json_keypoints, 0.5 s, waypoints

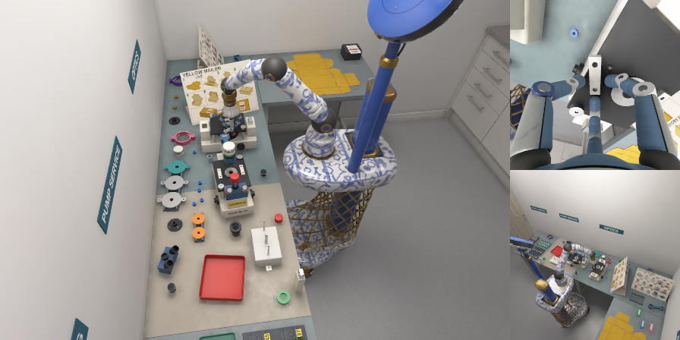R 455 -232 958, 0 0 -100, 0 -100 0, 35, tips 0 -25 147, 22 13 147, -22 13 147. Base. Camera 505 1077 2093, -9 -66 -75, -99 13 0
{"arm": {"points": [455.1, -232.4, 1078.2, 454.8, -205.1, 958.2, 454.9, -259.6, 958.2], "thumb": [0.0, -25.1, 146.5], "index": [21.7, 12.7, 146.8], "middle": [-22.2, 12.5, 146.6]}, "base": [0.0, 0.0, 0.000]}

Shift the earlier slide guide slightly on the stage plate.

{"arm": {"points": [455.1, -232.2, 1078.1, 454.9, -212.6, 958.1, 455.0, -251.9, 958.1], "thumb": [0.0, -16.8, 146.5], "index": [13.9, 8.0, 146.9], "middle": [-15.7, 8.4, 146.7]}, "base": [0.0, 0.1, 0.000]}
